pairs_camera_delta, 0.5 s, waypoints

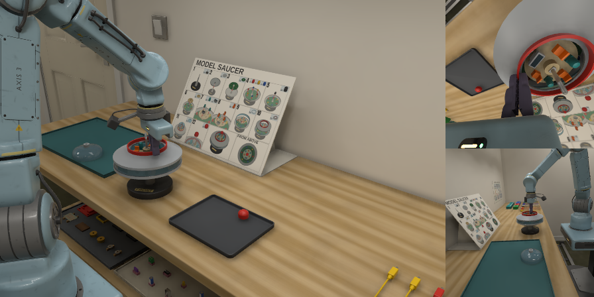R -171 2 1015, 1 91 41, -53 -34 77, 2. Base. Camera 552, 0 -91 -41

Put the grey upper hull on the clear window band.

position x=+0 y=+7 z=+3 rotation rx=-0.5 ry=+0.0 rz=+0.0 grip=-2
